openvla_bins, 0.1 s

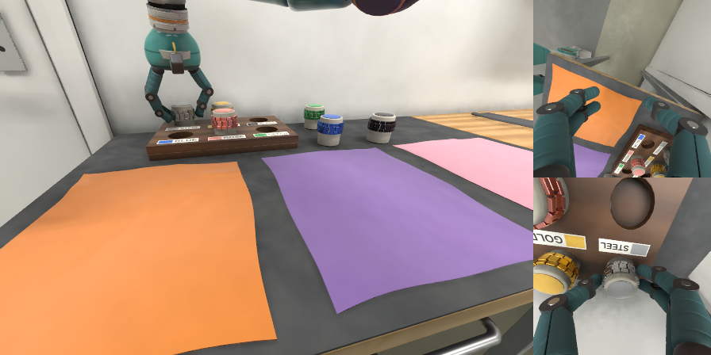R -179 -140 448, -15 71 69, -90 19 -39, 47, tips 0 -36 145, 12 29 146, -12 28 147. L -284 -75 166, 0 88 48, -56 -39 73, 61, tips 0 40 145, 12 -39 147, -12 -38 147. Base. Head -14 29. Camera 944, 0 -88 -48

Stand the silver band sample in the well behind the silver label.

128 128 128 128 128 128 126 128 128 128 128 129 128 128 129 128 128 128 128 128 128 128 126 128 128 128 128 128 128 128 128 128 128 128 128 128 128
